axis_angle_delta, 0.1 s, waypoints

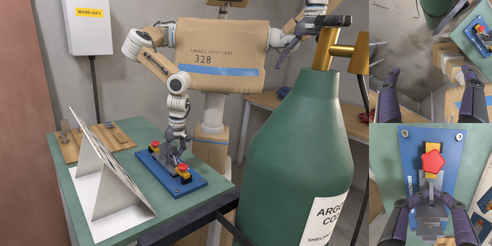R 359 -123 77, 1 -4 -100, 71 -70 3, 1, tips 0 -8 145, 0 10 146. L 295 287 454, 0 0 -100, 0 -100 0, 126, tips 0 75 146, 0 -74 147. Base. Camera 1123 41 560, -91 -15 -39, -18 98 4

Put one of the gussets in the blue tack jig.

right position: -0.1 -0.1 0.0; rotation: 0.62 -0.77 0.12 3.2; gripper: 0.0; thumb: 0.0 2.6 -1.6; index: 0.0 -4.0 -2.9
left position: 0.0 0.0 0.0; rotation: 0.77 -0.64 0.01 0.1
base: 0.0 0.0 0.0
